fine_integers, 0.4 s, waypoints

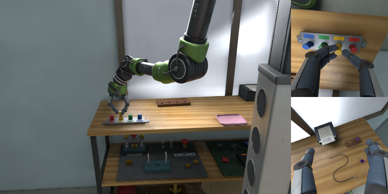R 605 -174 203, 71 -6 -71, -9 -100 0, 126, tips 0 -75 146, 12 74 147, -12 74 147. L 353 609 61, 1 -2 -100, -19 98 -2, 11, tips 0 15 145, 12 -14 146, -12 -14 147. Base. Camera -615 285 494, 92 18 -34, 18 -98 -3
60546,-17382,20298,28691,-1259,11918,12610,0,-7486,14558,1151,7365,14673,-1151,7365,14673,35334,60904,6076,-2968,31165,-323,1099,0,1451,14534,1152,-1362,14615,-1151,-1354,14651,0,0,0

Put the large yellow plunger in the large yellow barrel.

60549,-17376,20294,28697,-1264,11920,12610,0,-7483,14560,1151,7360,14675,-1152,7360,14675,35456,60820,5653,-3018,31006,-86,835,0,1295,14477,1152,-1229,14562,-1151,-1282,14652,7,3,1
